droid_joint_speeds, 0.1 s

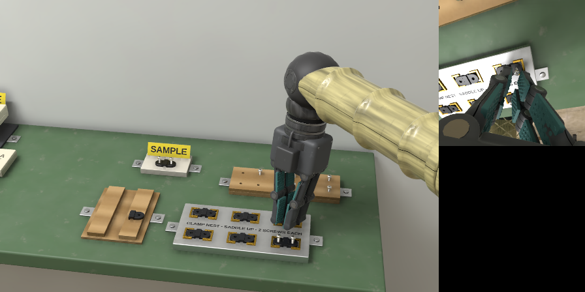R joints 102 30 75 80 -69 -87 -117, 838 -110 847, -17 4 -98, -28 -96 1, 12. Torso joints 496. Camera -5 -358 1533, 77 34 -54, 41 -91 0

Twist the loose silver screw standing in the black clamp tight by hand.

[0.08, 0.03, -0.11, 0.02, 0.20, 0.26, 1.30, 0.94, -0.001]
